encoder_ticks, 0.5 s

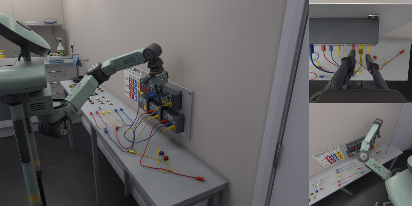R joints -44 117 67 91 75 102 121, 741 -63 274, 27 3 -96, 9 -100 0, 28. Torso joints 597. Base. Camera 212 -1123 678, 39 86 -34, 91 -41 1
1542,3382,2808,3088,2896,3212,3423,28,597,0,0,2048

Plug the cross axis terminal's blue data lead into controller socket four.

1257,3358,2597,3444,2951,3167,3263,28,597,0,0,2048
